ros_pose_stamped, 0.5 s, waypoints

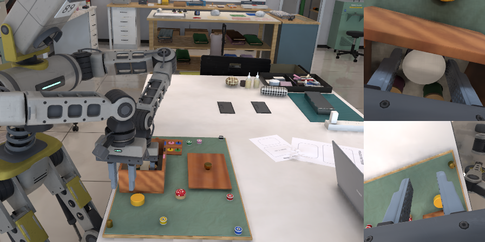R 459 -153 203, 0 0 -100, -96 -29 0, 34. L 360 100 48, 0 0 -100, -91 -41 0, 59. Base. Camera 866 -744 693, -36 84 -41, 91 41 3
right_pose: {position: {x: 0.4587, y: -0.1530, z: 0.2034}, orientation: {x: 0.802, y: -0.597, z: 0.001, w: 0.000}}
right_gripper: {position: 0.0336}
left_pose: {position: {x: 0.3599, y: 0.1005, z: 0.0475}, orientation: {x: 0.841, y: -0.542, z: 0.000, w: 0.001}}
left_gripper: {position: 0.0589}
base: {forward: 0.0000, left: 0.0000, turn_left: 0.000}

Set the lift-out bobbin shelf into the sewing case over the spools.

right_pose: {position: {x: 0.4585, y: -0.1528, z: 0.2031}, orientation: {x: 0.802, y: -0.597, z: 0.002, w: 0.001}}
left_pose: {position: {x: 0.3598, y: 0.1005, z: 0.0661}, orientation: {x: 0.841, y: -0.541, z: 0.000, w: 0.001}}
left_gripper: {position: 0.0563}
